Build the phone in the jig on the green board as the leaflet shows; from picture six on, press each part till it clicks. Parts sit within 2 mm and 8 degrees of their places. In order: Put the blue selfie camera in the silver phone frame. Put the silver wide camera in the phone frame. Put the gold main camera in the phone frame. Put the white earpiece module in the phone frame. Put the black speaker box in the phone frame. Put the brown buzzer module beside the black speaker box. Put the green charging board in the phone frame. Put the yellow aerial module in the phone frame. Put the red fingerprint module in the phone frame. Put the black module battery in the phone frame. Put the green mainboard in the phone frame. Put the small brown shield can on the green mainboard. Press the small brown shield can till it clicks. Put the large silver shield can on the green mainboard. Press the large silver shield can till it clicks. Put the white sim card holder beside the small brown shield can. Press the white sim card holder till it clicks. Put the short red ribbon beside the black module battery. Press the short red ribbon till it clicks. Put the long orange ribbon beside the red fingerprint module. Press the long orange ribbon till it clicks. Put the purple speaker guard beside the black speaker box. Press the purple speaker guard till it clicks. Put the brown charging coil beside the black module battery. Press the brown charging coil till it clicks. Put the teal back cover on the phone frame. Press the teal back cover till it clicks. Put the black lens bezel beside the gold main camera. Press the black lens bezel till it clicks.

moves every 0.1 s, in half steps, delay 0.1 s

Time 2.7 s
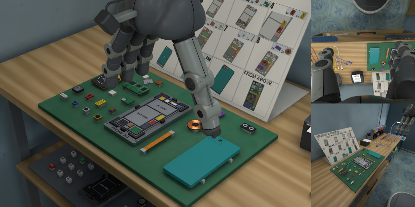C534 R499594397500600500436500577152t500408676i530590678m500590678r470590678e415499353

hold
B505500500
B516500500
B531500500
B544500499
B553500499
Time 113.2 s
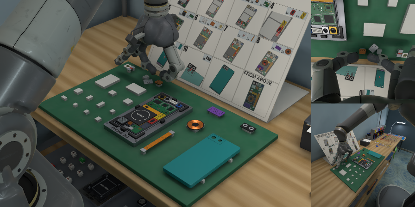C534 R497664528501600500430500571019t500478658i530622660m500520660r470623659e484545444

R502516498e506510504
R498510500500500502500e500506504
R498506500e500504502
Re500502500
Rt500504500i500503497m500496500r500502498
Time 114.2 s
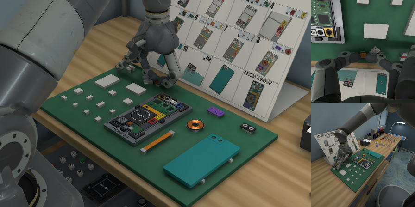C534 R497668528500600500430500571010t500482658i530621660m500516660r470622659e485547444

Ri500501499r500500499
Rm500499498
Ri500498502r500501499
Rt500502500i500497503m500499500
Ri500498502r500503497
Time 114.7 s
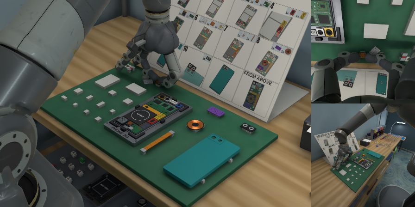C534 R497668528500600500430500571011t500481658i530622659m500515660r470618663e485548444

R500498500i500500499
R500488500i500501499
R500478496t500501499m500498499
R504470478
R505470458
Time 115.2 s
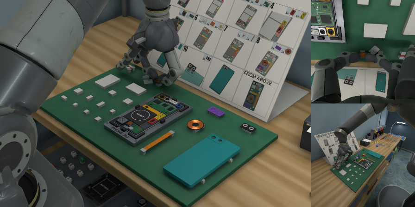C534 R497666528500600500430500571010t500482658i530618663m500515660r470615665e485546444

R507480434
R509492418
R509498414
R509500420
R507504432
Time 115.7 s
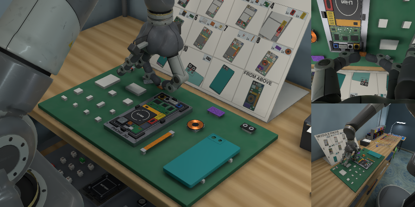C534 R499661510500600501430500571010t500482658i530618663m500515660r470615665e486533431

R505506446
R504512466
R502516486
R500512496
hold
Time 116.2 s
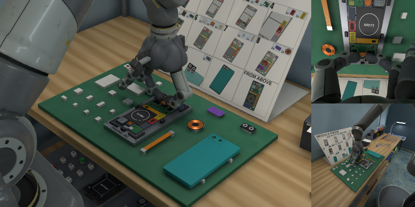C534 R500664498500600501430499571010t500482658i530618663m500515660r470615665e487529425

hold
Rt500504500i500507494m500496500r500510492
hold
Rt500504500m500496500
Rt500504500m500496500
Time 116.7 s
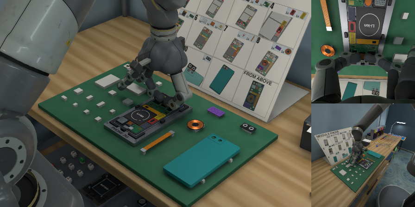C534 R500664498500600500430500571003t500484657i530622659m500511660r470620661e487529425

R500500500500498500500t500504500
R498502498500494500500t500504500m500497500
Rt500499500m500499500
Rt500500499i500498501m500498499r500500499
Ri500497502r500499500
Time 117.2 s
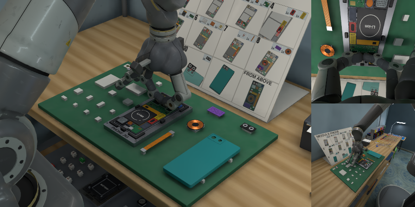C534 R500665497500600500428500569000t500488658i530625657m500509660r470623659e487529425

Ri500498501r500501499
Rt500497500i500501499m500503500r500503497
Rt500494500i500503498m500508500r500503497
Rt500493500m500510500r500505496
Rt500494500r500509492
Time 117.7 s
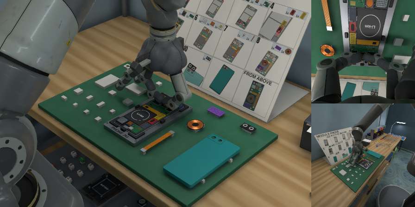C534 R500665497500600500428500569002t500485657i530624658m500511660r470618663e487529425

Rr500508493
Rr500504496
Rr500501499
R500498500500502500500
R502496502500504500500r500503497
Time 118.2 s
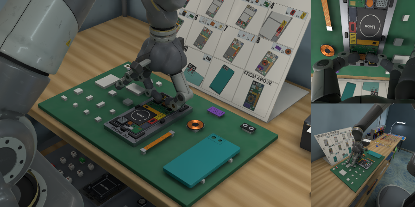C534 R500665497500600500428500569015t500480657i530625657m500518660r470623659e487529425

R504496502500506500500t500505501m500495500r500502498
hold
Rm500495500
Rt500504500m500495500
Rt500504500m500495500
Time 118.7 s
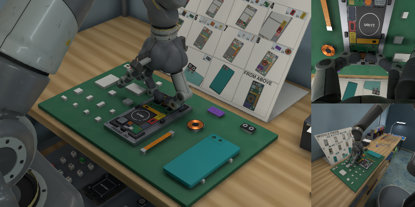C534 R501664498500600500430500571007t500483658i530625657m500514660r470622659e487529425

Rt500504500m500495500
Rt500504500m500496500
Rt500505499m500497500
Rt500501499i500499501m500498499r500502498
Rt500501499i500498502m500497499r500500499
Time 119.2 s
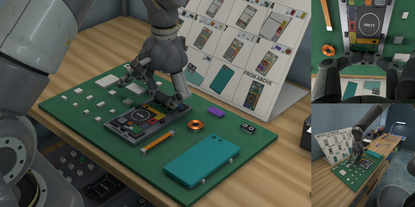C534 R501664498500600500430500571000t500488659i530625657m500509661r470622659e487529425

Ri500497502r500500499
Rt500501499i500497502r500501499
Ri500498501r500503498
R500502500i500497502
R500504500i500497502
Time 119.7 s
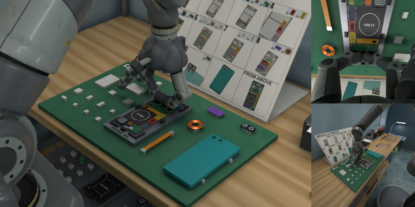C534 R501664498500600500430500571000t500488658i530620660m500508661r470619662e487529425

R500508500i500498502r500501499
R500508500
R500508500m500498499r500499501
R500512500r500498501
R500512500r500499501
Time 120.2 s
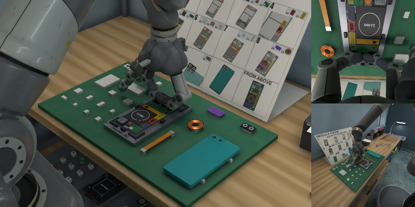C534 R501665498500600500430500572000t500488657i530618662m500508660r470621661e488529426

hold
Rr500499501
Rr500500499
hold
R500512500r500499500
R500514500
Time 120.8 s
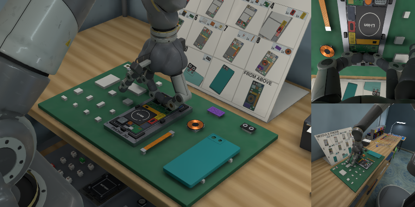C534 R501665498500600500430500572000t500488657i530618662m500508659r470619661e488529426

R500516500
R500518500
R500520500
hold
hold
R500522500
R500524500
R500526500
R500528500
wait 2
R500530498
R500532498
R500534500
R500536500
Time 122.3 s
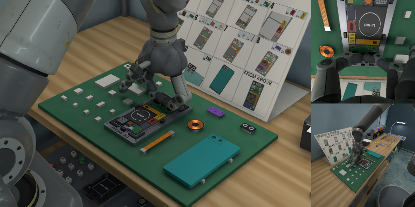C534 R501666498501600501430500572000t500488655i530618662m500508657r470618662e488530426

hold
hold
R500538500
R500540498
R500542498
R500544500
hold
hold
R500546500
R500548498
R500550498
R500552500
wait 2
R500532498t500498504m500503504
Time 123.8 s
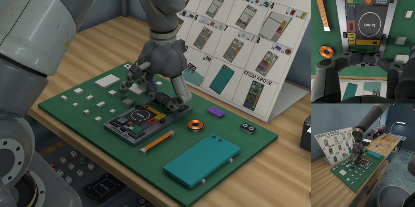C534 R501666498501600502430500572000t500487653i530618662m500509655r470618662e488530427

R500514498
R500502500
R500490500
R500484500t500496503i500501499m500505503r500502499
R500482500t500494501i500504496m500506501r500505497
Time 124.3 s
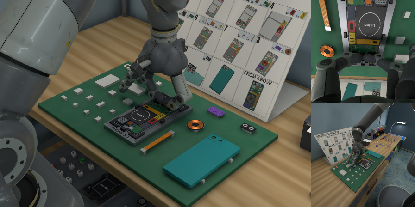C534 R501665498500600500430500571001t500486656i530618662m500511659r470618662e487529426

R500484498t500493501i500506495m500508501r500506495
R500486500
R500488500i500503497
R500492500t500498500i500501499
R500496500
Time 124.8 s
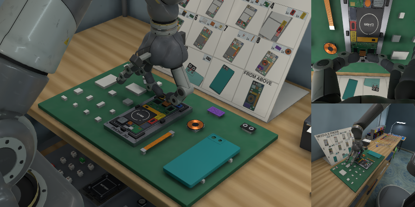C534 R501661498500600500430500571016t500479658i530624657m500519660r470624657e486527424

hold
hold
hold
R502512502504504494500
R504522504510508488500
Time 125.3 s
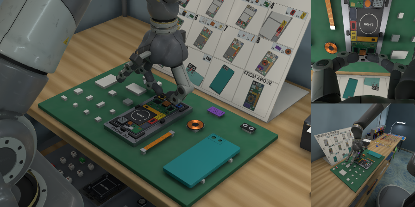C534 R501660498500600501430500572018t500478658i530625657m500520660r470625657e486527423

R502522504508506490500
R502516502
R502512498
R500508498
hold
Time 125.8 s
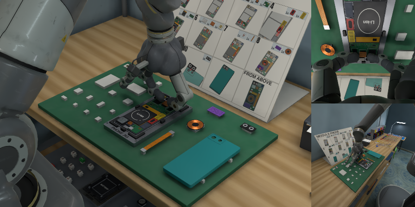C534 R502665498506600504433501574018t500478658i530625657m500520660r470625657e484527425

hold
Rt500505500m500495500
hold
Rt500505500m500495500
Rt500504500m500495499
Rt500499500i500499501m500498499r500500501
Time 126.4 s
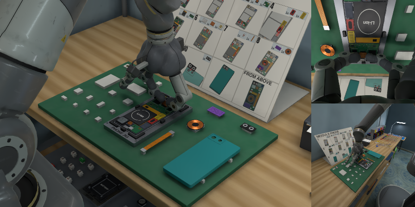C534 R501665498506600505433501574011t500482658i530625657m500516661r470625657e484527426

Rt500499499i500497503r500497503
Ri500496504r500495504
Rt500501499i500495504m500498499r500495504
Ri500496503
Rr500498502
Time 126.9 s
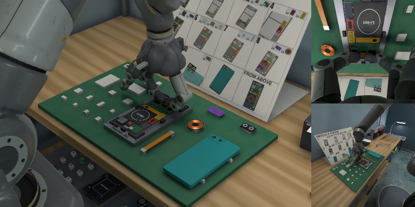C534 R501665498506600505433501574010t500481658i530621660m500515660r470620661e484527426

Ri500499501
hold
R500498500
R500494500
R498494498496498504500
R496498496494494508500
R498502496494494508500
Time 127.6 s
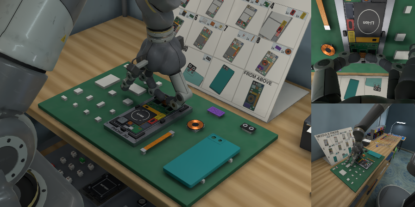C534 R501664498505600504432501574010t500481658i530618662m500515660r470618663e484527425

R498500498494496506500
hold
hold
hold
R502500498
R502502498
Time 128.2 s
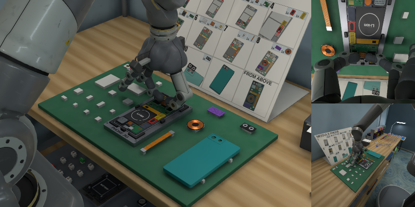C534 R500664498500600500430500571010t500481658i530618663m500515660r470618663e487529426

R500504500500498500500
R500504500
R500502500500500500500
R500502500
R500502500
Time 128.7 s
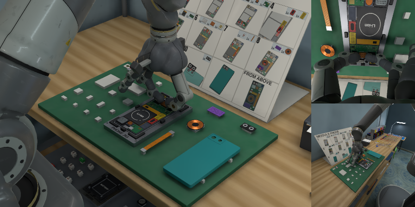C534 R501665497500600500430500571010t500481658i530618663m500515660r470618663e487529426

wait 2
Rt500501500m500499500
Rt500500501m500499500
Rt500498500m500502500
Rt500497500m500503500
Rt500498500i500502499m500504500r500502499
Ri500504497r500504497
R500496500i500505496m500501500r500505496
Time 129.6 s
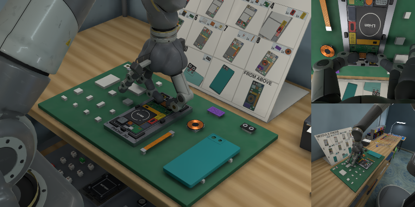C534 R501665497500600500430500571016t500479658i530620662m500518660r470619662e487529426

R500492500r500504497
R500492500t500506500i500503497m500495500r500503497
Ri500502498
Rm500495500
Rt500504500m500495500
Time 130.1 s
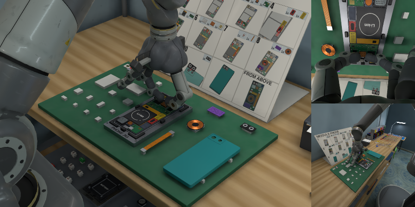C534 R501664498500600500430500571008t500483658i530623659m500514660r470622659e487529425

Rt500504500m500495500
Rm500495500
Rt500504500m500496500
Rt500505500m500497500
R500502498t500501499i500501499m500498499r500502498
